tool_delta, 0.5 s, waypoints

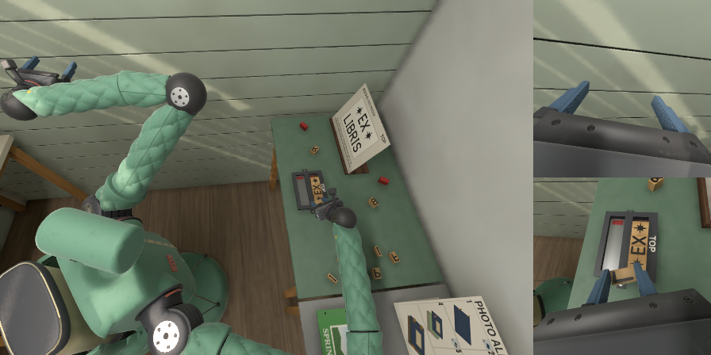R 264 999 404, -21 76 62, 92 -6 39, 41. L -703 602 740, 3 7 100, 99 10 -4, 110. Base. Camera 1947, 3 89 46, 100 -4 0

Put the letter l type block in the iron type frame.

R524470541478498524490 L500500500500500500500 B500500500
